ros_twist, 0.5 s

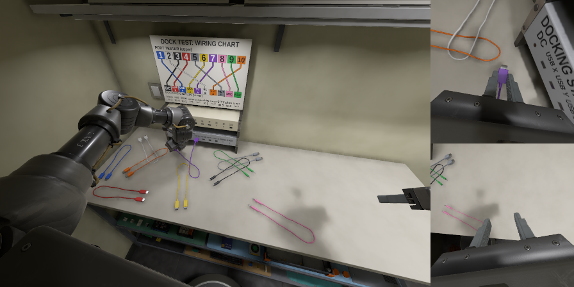R 473 -400 244, 41 14 -90, 34 -94 1, 50. L 644 416 49, 26 48 -84, 89 -46 1, 19. Base. Camera 129 24 653, 70 21 -69, 29 -96 0

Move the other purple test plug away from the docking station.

right_twist: {linear: {x: 0.000, y: 0.000, z: 0.000}, angular: {x: 0.00, y: 0.00, z: 0.00}}
right_gripper: {position: 0.050}
left_twist: {linear: {x: -0.161, y: -0.003, z: -0.011}, angular: {x: 0.00, y: 0.01, z: 1.02}}
left_gripper: {position: 0.000}
cmd_vel: {linear: {x: 0.000, y: 0.000}, angular: {z: 0.000}}
